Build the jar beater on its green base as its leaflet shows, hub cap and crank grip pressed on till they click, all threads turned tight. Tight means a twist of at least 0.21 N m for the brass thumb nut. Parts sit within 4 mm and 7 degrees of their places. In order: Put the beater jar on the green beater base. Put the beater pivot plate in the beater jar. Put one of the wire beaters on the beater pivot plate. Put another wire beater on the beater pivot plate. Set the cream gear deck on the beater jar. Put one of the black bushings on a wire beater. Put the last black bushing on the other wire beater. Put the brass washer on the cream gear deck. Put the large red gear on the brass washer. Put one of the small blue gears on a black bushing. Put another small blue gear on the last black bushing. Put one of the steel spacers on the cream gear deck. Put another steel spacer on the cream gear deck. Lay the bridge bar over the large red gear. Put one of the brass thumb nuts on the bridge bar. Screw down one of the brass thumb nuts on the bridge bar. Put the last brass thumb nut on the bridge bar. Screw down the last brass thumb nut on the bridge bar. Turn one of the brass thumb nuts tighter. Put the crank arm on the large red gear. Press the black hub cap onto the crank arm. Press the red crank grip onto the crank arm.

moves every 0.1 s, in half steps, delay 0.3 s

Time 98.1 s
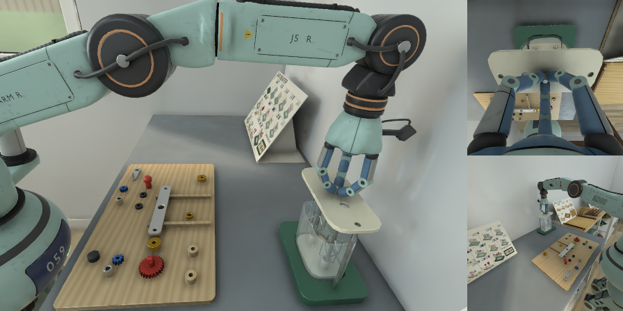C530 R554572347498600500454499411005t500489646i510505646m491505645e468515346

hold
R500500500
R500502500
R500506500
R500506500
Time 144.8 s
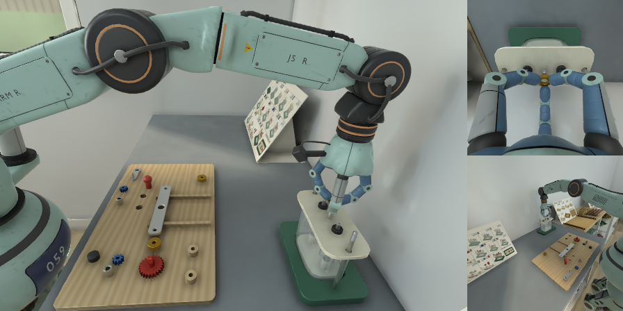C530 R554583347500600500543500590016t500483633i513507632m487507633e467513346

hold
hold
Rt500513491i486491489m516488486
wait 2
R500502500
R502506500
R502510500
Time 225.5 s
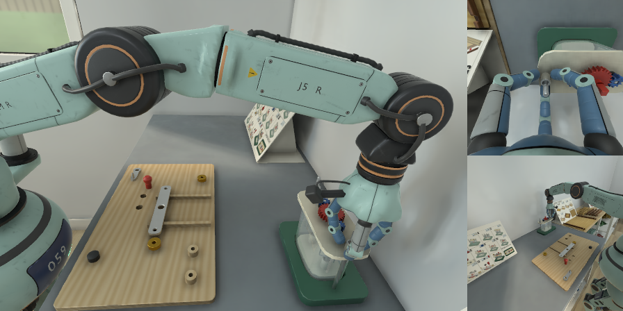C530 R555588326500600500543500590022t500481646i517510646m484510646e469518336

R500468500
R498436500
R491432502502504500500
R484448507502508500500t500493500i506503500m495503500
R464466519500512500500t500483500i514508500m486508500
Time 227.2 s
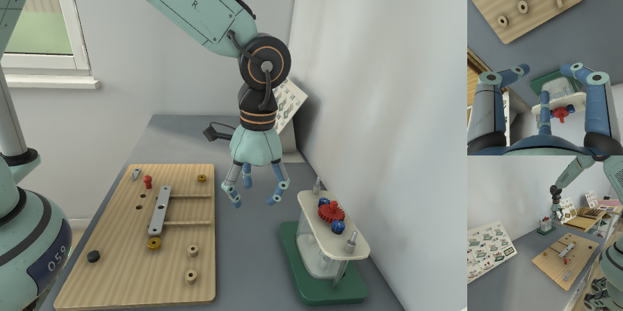C530 R510580351501600500580499560058t500463647i531518646m468518646e436473347

R407520549502528502500
R407522549502526502500
R409524548502526502500
R411528548502528502500
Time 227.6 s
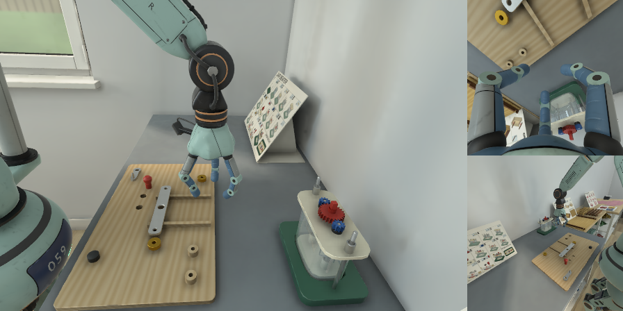C530 R490584362500600500590500543058t500463647i531518646m468518646e425466350

R412532546502526500500
R421540542502524500500
R432546536502524502500
R457548524502518502500
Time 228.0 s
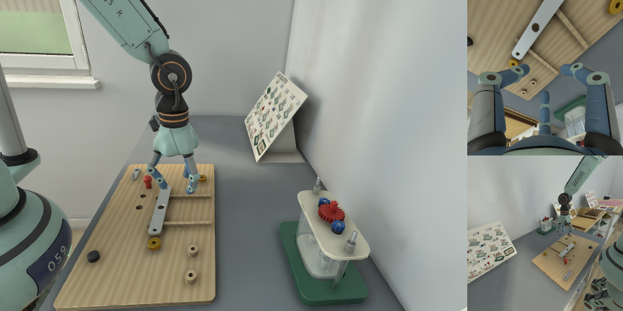C530 R470590373500600500597500523058t500463647i532518646m468518646e416462353

R479544512502510502500
R493530505
R498510500500502500500
hold
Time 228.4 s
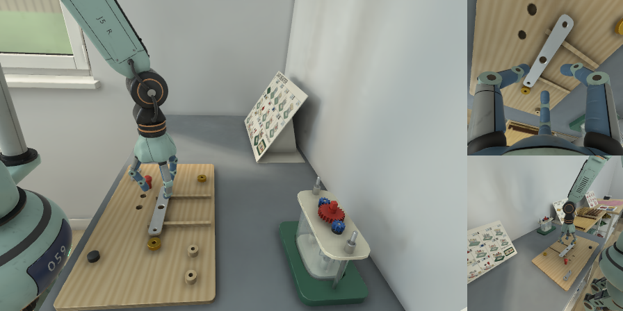C530 R457600379500600500600500509058t500463647i532518646m468518646e416462358

R500500500
hold
hold
hold
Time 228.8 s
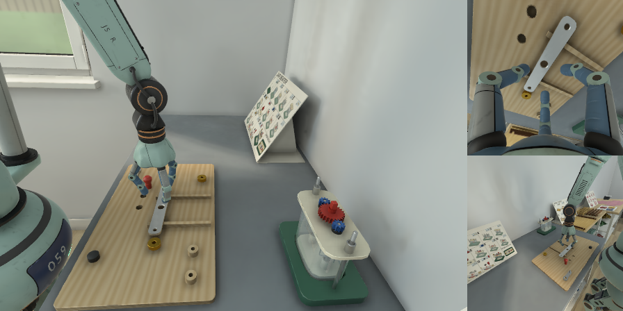C530 R456602380500600500600500507058t500463647i532518646m468518646e418464359

R502520500
R506540503
R507548505
R506548503
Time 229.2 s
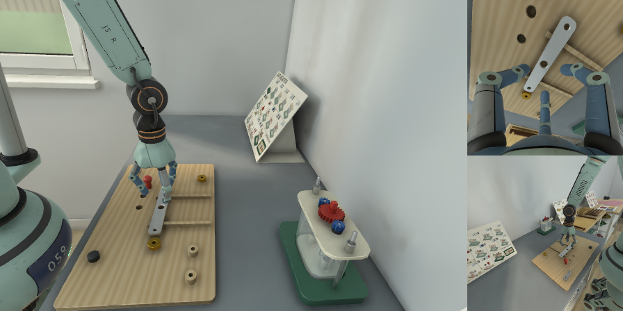C530 R457603380500600500600500507058t500463647i532518646m468518646e418464359

R502542500
R502532500
R500516500
hold
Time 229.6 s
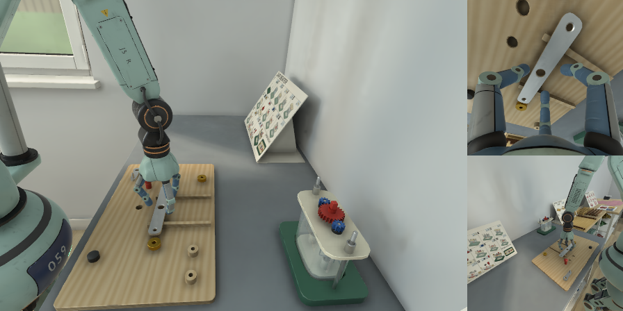C530 R458613380499600500600501507058t500463647i532518646m468518646e427469364

hold
hold
Rt500512500i491494500m510494500
hold
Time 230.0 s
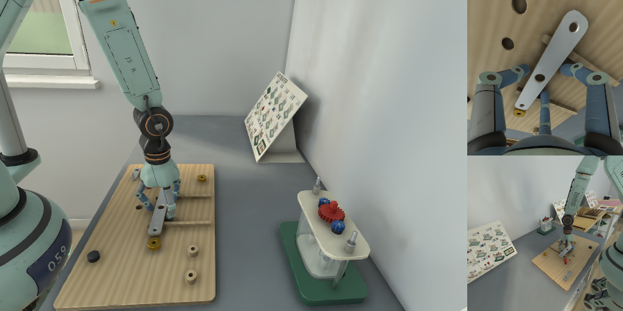C530 R458616380500600500600500507058t500463647i532518646m468518646e431472365

Rt500512500i490494500m510494500
Rt500500499i500500499m500500499
Rt500505497i496497497m504497497
Rt500510495i490493495m510493494
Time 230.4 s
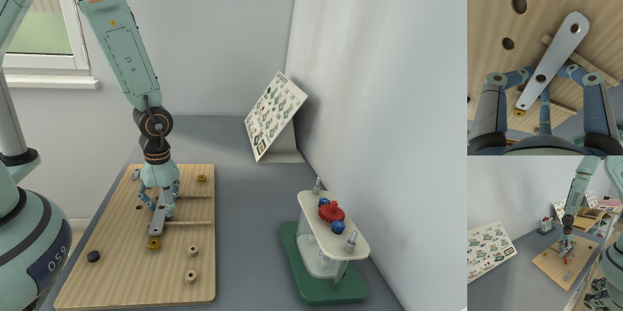C530 R458616380500600500600500507042t500472647i525515647m475515647e431472365

Rt500512495i488491495m512491494
Rt500514495i488490495m512491495
Rt500515495i493491497m507491497
Rt500514495i493492496m507492497
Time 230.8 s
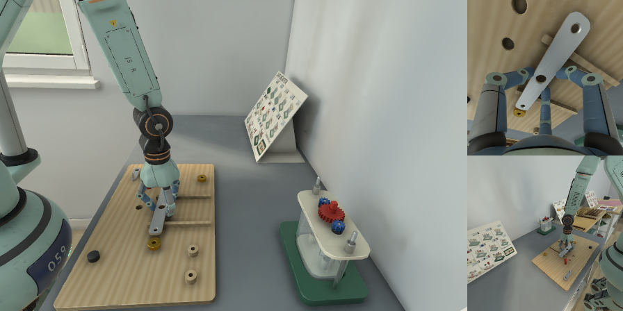C530 R458616380500600500600500507036t500472646i521514645m479514644e431472365

Ri494493497
R506486499
R515462495
R535448488
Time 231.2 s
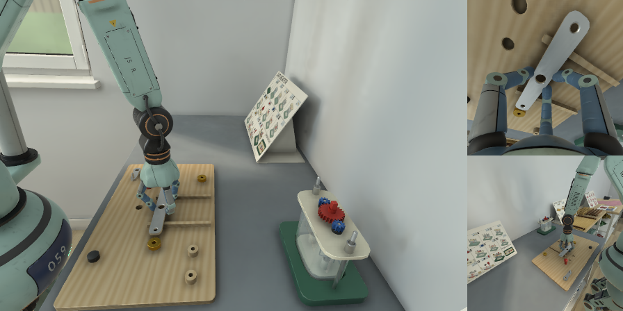C530 R458616380500600500600500507029t500472646i515513643m485513643e431472365

R559444481
R576448474
R583452471
R587454472
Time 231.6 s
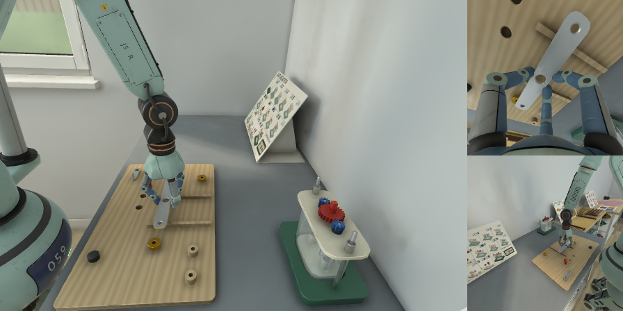C530 R463608378500600500600500507029t500472646i514513643m485513643e427469362

R587458472
R589460470
R591460471
R589462472
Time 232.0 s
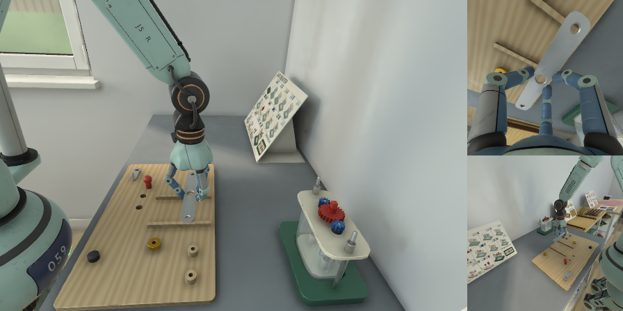C530 R482597372499600501600501507028t500472646i514513643m485513643e427468356

R589462470
R587462470
R589460472
R589460472
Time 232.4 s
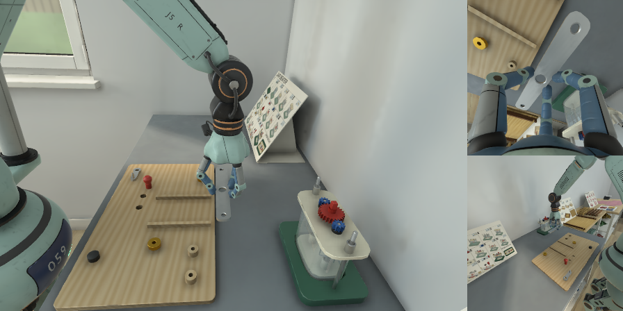C530 R502589365499600501600501507028t500472646i514513643m485513643e434471353

R587462470i496492497
R589462470
R591462471
R591466471500498498500
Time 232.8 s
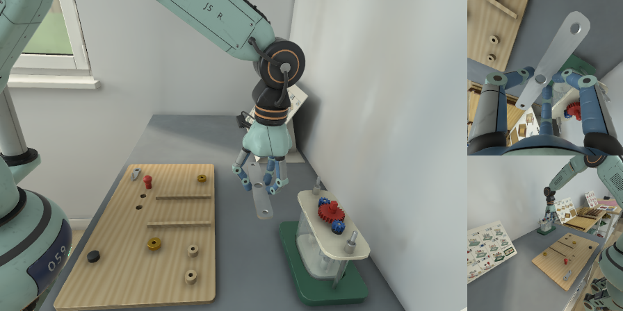C530 R521580359499600501600501507028t500472646i514513643m485513643e442478351

R593472471
R585482473
R572496477
R554510482
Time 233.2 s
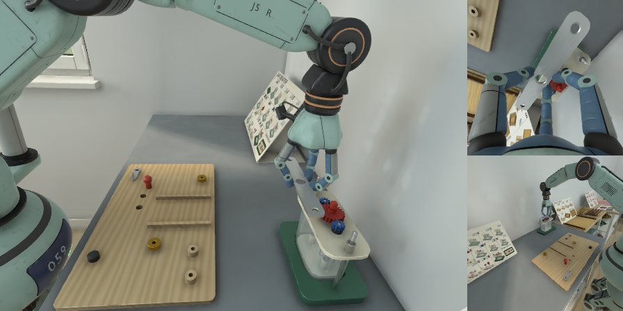C530 R541572352499600501600501508028t500472646i514513643m485513643e454491348

R531528490
R513530496
R504516501
hold
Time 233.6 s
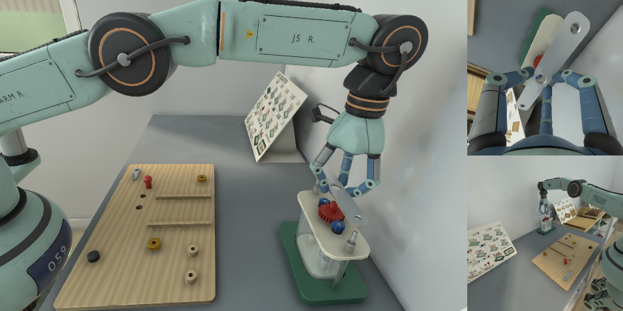C530 R555573347499600501600501508028t500472646i514513643m485513643e468514346

hold
hold
hold
Ri497491497m505492497
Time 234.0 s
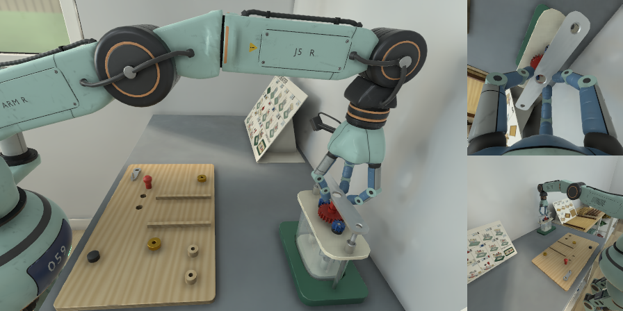C530 R556576347500600501600500508028t500472646i514513643m485513643e469518346

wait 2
Ri495493497
R500504500498500502500
R500508500
R502508500500500502500
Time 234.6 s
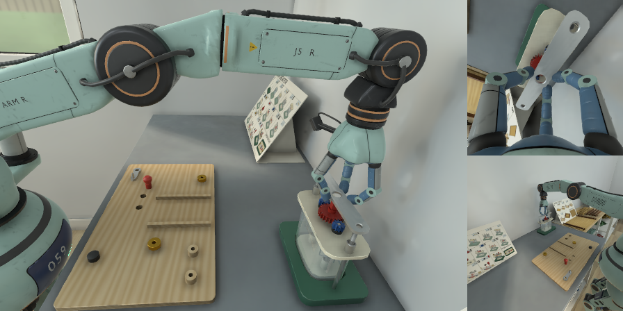C530 R556576347500600501600500508028t500472646i515512643m486513643e469518346

R500506500500500502500
R500508500
R500506502
R500506502
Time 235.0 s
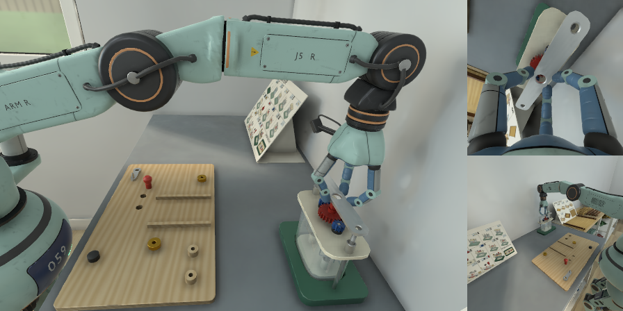C530 R556577347499600500600501508028t500472646i514513643m486513643e470521346

R500506500
R502508500
R500508500
R500508500498500502500
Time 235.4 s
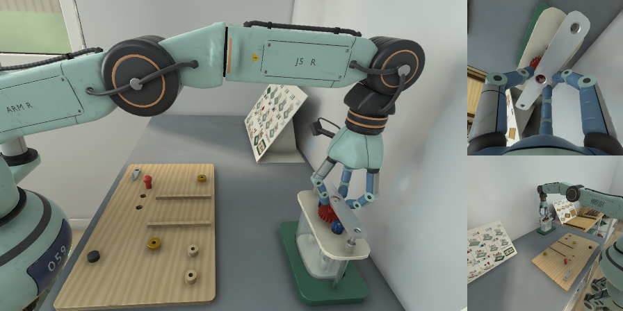C530 R556579347498600500600502508028t500472646i514513643m486513643e470521346

R500506500
R500510500
R500510498
R500510498
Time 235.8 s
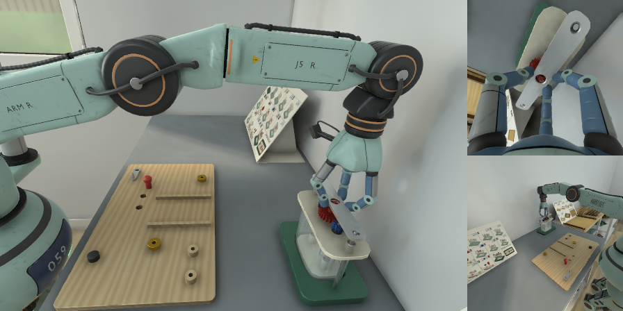C530 R556580347498600499600502508028t500472646i514513643m486513643e471522346

R500510500
R500508500502498502500
R500506500
R500504498500500500500
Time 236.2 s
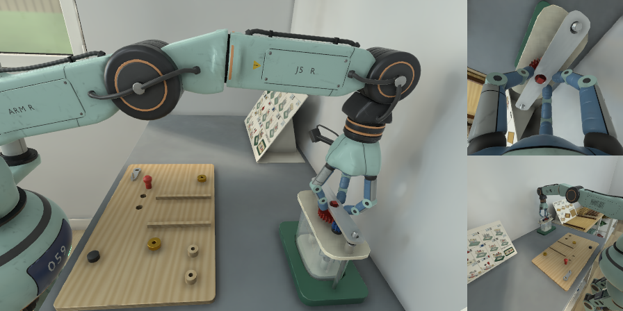C530 R556583347497600499600503508028t500472646i514513643m486513643e471523346

hold
R500502500
hold
hold
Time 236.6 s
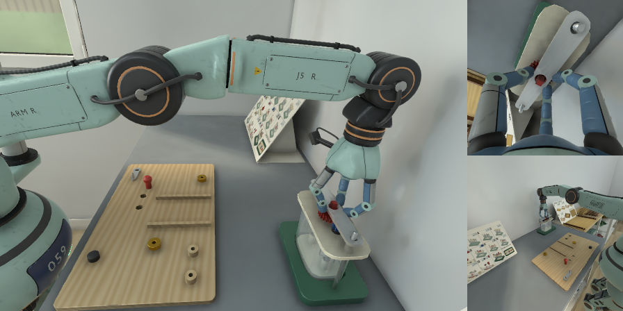C530 R556584347497600499600503508028t500472646i514513643m486513643e471525346

Rt500509497i497495498m503495498
Rt500501500i499499500m501499500
R502500498t500498500i502501500m498501500
Rt500496500i504502500m496502500
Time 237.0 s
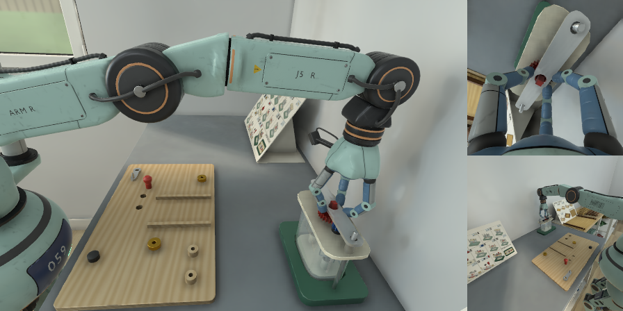C530 R556584347497600499600503508028t500472646i514513643m486513643e471524346

R500500500t500494500i509504501m491504501
Rt500494499i512503502m488504502
Rt500497500i510502503m490502503
Rt500501500i507501502m493501502
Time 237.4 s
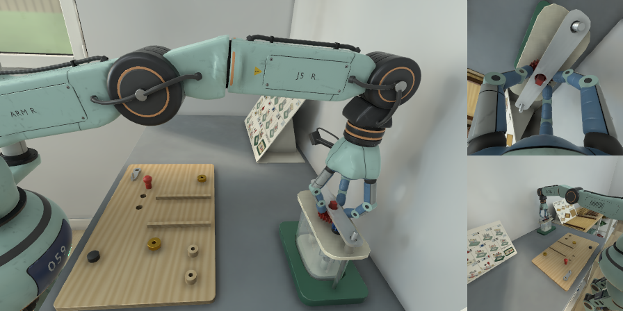C530 R556584347497600499600503508034t500469647i516514643m484514643e471525346

Rt500500501i506501501m494501501
Rt500499500i504501501
hold
hold
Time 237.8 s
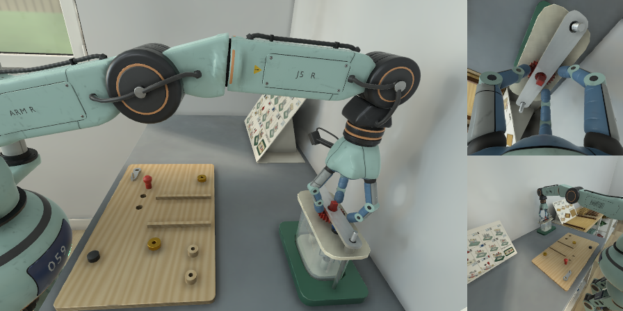C530 R556584347497600499600503508050t500465647i527517646m473517646e471524346

Ri501500500
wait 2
R500470500500500498500
R495442503501498496500
R483440513500492498500
R470452527500488502500t500505500i496498500m503498500
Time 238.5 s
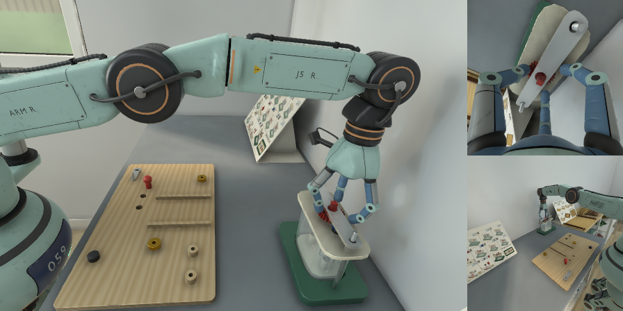C530 R556584347497600499600503508056t500464646i531518647m469518646e471524346

R453474544499486504500
R438494555500484502500i496498500
R429508562500482500500t500504500i496498500m503498500
R425520563500482500500t500502500i497498499
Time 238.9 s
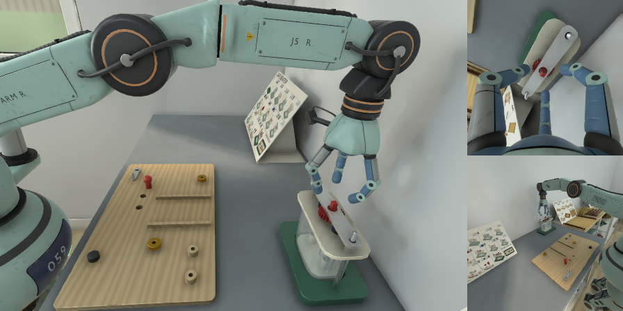C530 R553572350498600499599502514055t500464646i531517647m470518646e467513348

R424528565500482500500t500509497i489493496m511494497
R424532567502480500500t500502500i497499500m502499500
R426532565502480500500t500507498i491495497m508495497
R426532565500482500500t500496502i505503502m496502502
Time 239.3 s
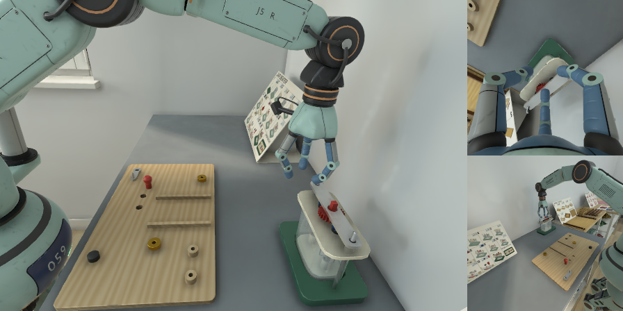C530 R538574363498600499596502526044t500470646i526515646m473515646e455492354

R426532565500482500500
R426534567502480500500
R426534565502480500500
R427534563502482500500
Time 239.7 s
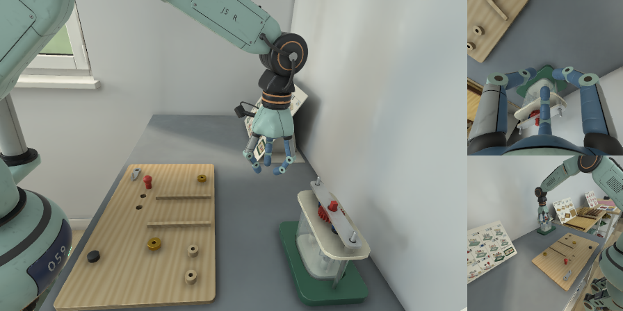C530 R522581378499600498592501540031t500475645i519511644m480512644e445482360

R426534565502482502500
R426532565502480500500
R426534565502480500500
R429536564500480500500
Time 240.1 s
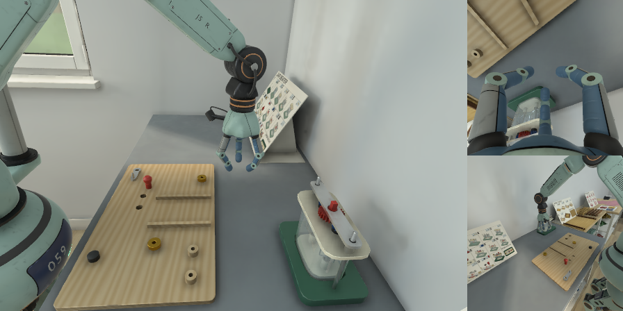C530 R505588393500600499585501553042t500471647i525514646m475514647e438477366

R433538561500482500500
R438538555502484500500
R456536538502488500500
R476534520502492500500
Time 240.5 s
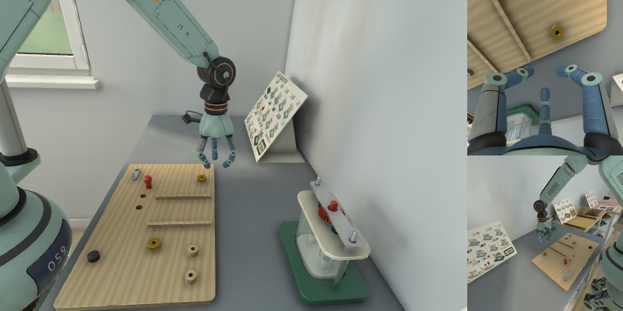C530 R490596407500600499575501566042t500471647i525514646m475514647e433476373

R492522509
R498510502
hold
hold
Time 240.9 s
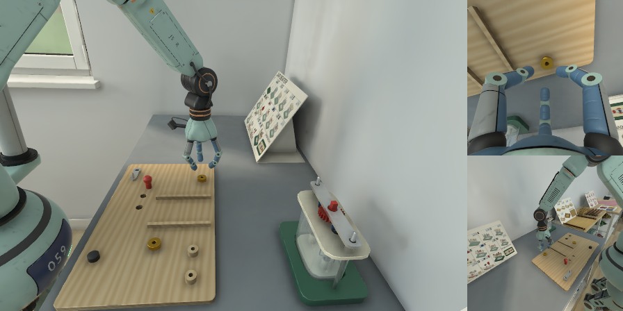C530 R480604416500600500569500572042t500471647i525514646m475514647e432478379

hold
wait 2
R500516502
R499534504
R499544504
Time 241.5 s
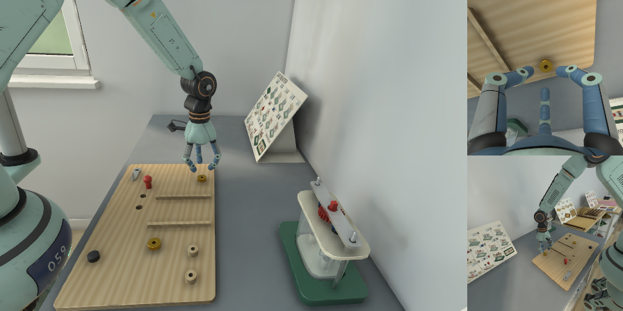C530 R479605417500600500569500573042t500471647i525514646m475514647e433479379

R500544502
R498536500
R500524500500500500500
R500514500
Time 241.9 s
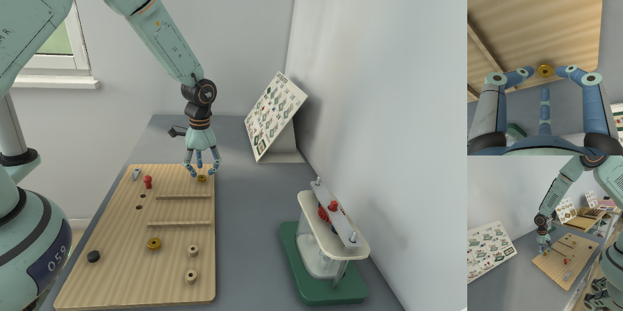C530 R479611417500600500569500573042t500471647i525514646m475514647e435482381

R500504500
hold
Rt500507500i495497500m505497500
Rt500513500i490494500m511494500
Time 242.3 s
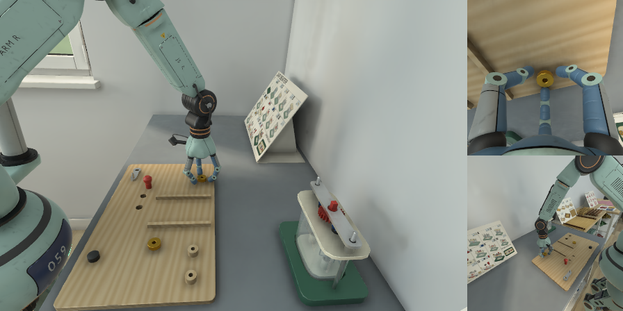C530 R479617417500600500569500573042t500471647i525514646m475514647e438485383

Rt500513500i490494500
Rt500503499i497498499m503498499
Rt500506496i492496496m508495495
Rt500512493i485491491m516490490
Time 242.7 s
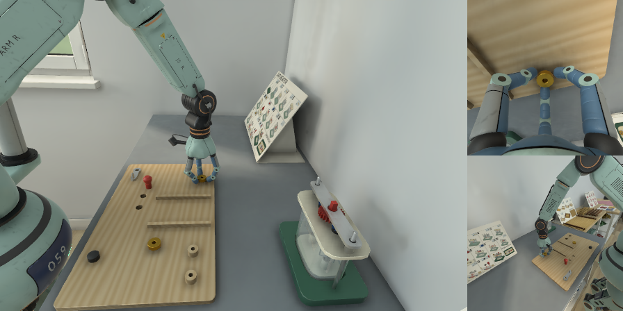C530 R479617417500600500569500573028t500479647i520511647m480511647e438485383

Rt500516492i481489489m520488488
hold
Rt500510496i488493494m513493494
hold
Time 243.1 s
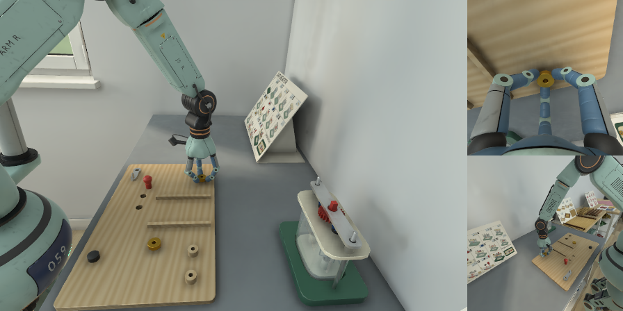C530 R479617417500600500569500573024t500481646i518510646m482510646e438485383

hold
R510474490500488500500
R523450474500476500500
R540444451500466500500
